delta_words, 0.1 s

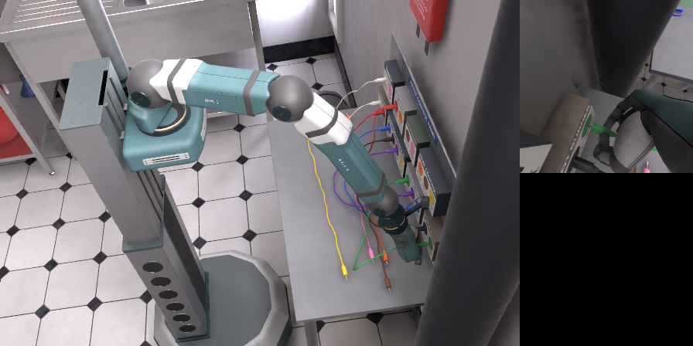R 270 1252 751, 45 76 47, 0 53 -85, 1, tips 18 35 106, 18 57 108, 7 45 63. Camera 1359, -10 76 64, 99 13 0

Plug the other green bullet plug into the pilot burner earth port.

R right 2 tipaway 0 close 1t501507497i501492496m500500499
